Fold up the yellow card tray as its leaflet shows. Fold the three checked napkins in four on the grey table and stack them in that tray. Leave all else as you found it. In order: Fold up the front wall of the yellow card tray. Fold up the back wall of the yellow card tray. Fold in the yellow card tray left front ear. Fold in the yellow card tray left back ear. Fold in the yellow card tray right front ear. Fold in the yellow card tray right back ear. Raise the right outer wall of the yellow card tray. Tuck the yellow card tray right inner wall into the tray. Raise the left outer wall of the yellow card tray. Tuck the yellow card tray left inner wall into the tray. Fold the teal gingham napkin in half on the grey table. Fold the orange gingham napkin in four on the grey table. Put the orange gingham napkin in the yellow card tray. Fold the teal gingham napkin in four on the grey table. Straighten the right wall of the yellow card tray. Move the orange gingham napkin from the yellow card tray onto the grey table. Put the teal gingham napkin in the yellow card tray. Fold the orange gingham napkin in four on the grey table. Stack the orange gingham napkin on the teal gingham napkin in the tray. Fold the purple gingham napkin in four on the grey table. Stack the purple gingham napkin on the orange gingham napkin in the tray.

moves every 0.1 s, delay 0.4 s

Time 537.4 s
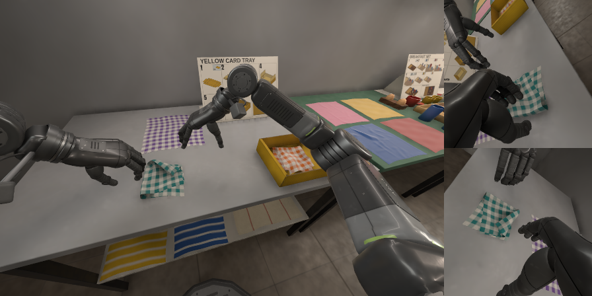C543 R482579335500600500400500498096t515488623i521606624m504606625r488607621l472604602e572563314 L435582304494599512410500457038t515480624i521427625m504427625r487426622l472424609e364547233 E484534

hold
hold
hold
hold
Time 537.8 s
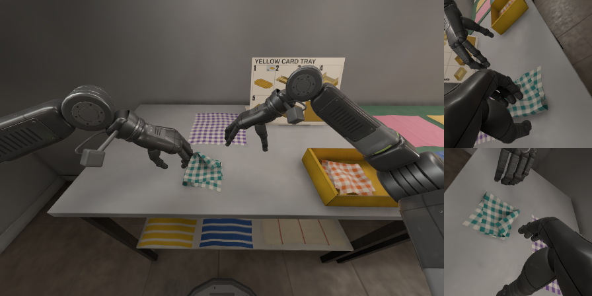C543 R515578333500600500404500527096t515488623i521606624m504606625r488607622l472604602e594562287 L461582317498599513401500485038t515480624i521427625m504427625r487426622l472424609e372546270 E501534

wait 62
R498499499500498499500 L498499499
R494499499500494498500 L494498498
R490498499500490497500 L490498498
R487498499500487496500 L488499497
R485498499500486495500 L486499498
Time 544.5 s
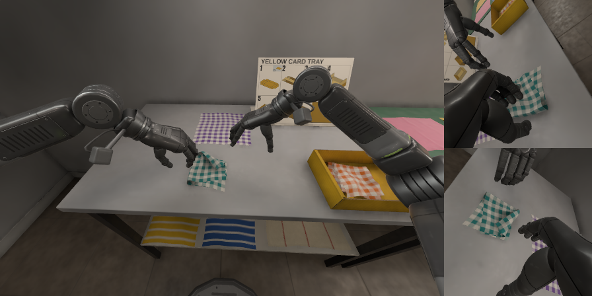C543 R517578333500600500404500529096t515488623i521606624m504606625r488607621l472604602e595562285 L462581318498599513401500486038t515480624i521427625m504427625r487426622l472424609e373546272 E502534

R485498499500485495500 L485498497
R485497499500484495500 L484498497
R485498499500483494500 L485498497
R484498499500483494500 L485498498
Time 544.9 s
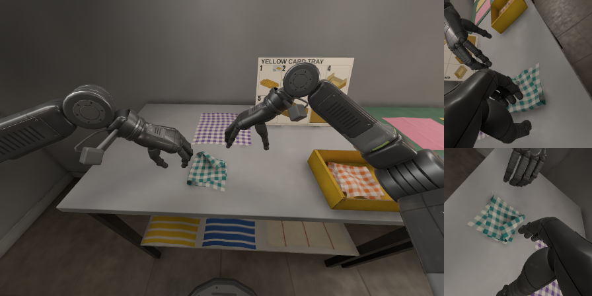C543 R513578333504600500402504517096t515488623i521606624m504606625r488607622l472604602e590561288 L459581318498599513401500486038t515480624i521427625m504427625r487426622l472424609e371547270 E502534

R484498499500484495500 L485498498
R485501499501484495500 L484499497
R485504499502485494500 L485499497
R485508499503485493500 L486498497
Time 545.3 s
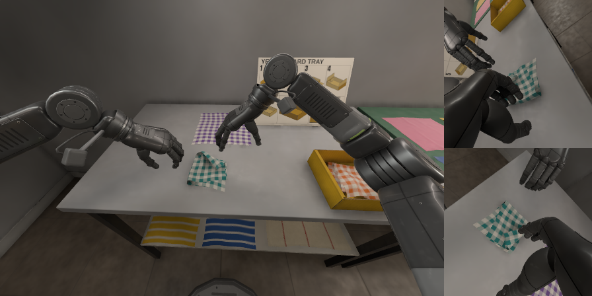C543 R507578333513599502401513492096t515488623i521606624m504606625r488607622l472604602e581558294 L452581317498599513401500486038t515480624i521427625m504427625r487426622l472424609e368548265 E502534

R485510500503485493500 L487498498501500500500
R485511500503484493500 L490498498
R486510499503485494500 L493499498
R487512499503486494500e480496502 L497499498
